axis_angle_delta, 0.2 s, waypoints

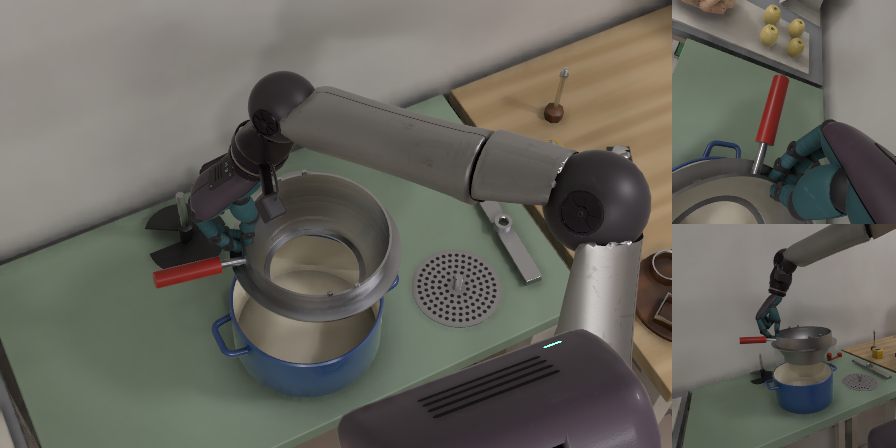R 485 313 222, -2 -25 -97, 6 97 -25, 0, tips 15 42 124, 23 53 125, 6 54 125, -11 43 56, -22 42 51. Camera -263 298 1364, 55 -8 -83, -12 -99 1

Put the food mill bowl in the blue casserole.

position: 0.0 -0.4 -1.9; rotation: -0.13 0.06 0.99 4.5; thumb: 0.6 4.1 -2.6; index: -0.4 -1.9 -0.9; middle: -0.1 -2.0 -1.3; ring: 0.0 -0.1 0.0; little: 0.0 0.0 0.0
